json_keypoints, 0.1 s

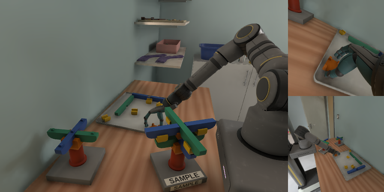R 433 -182 23, 6 34 -94, 98 -19 0, 57, tips 13 2 104, 18 72 105, 3 72 105. Base. Camera 298 477 492, 24 -88 -42, -96 -27 2
{"arm": {"points": [425.5, -222.9, 135.7, 395.1, -175.2, 23.0, 470.8, -189.6, 22.9], "thumb": [13.2, 2.1, 104.5], "index": [17.6, 71.5, 105.0], "middle": [2.9, 72.0, 105.3]}, "base": [0.0, 0.0, 0.000]}

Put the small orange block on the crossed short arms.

{"arm": {"points": [420.2, -222.2, 135.5, 391.9, -174.8, 22.8, 463.5, -188.4, 22.7], "thumb": [13.2, 7.1, 104.5], "index": [17.5, 71.8, 105.0], "middle": [3.0, 72.2, 105.4]}}
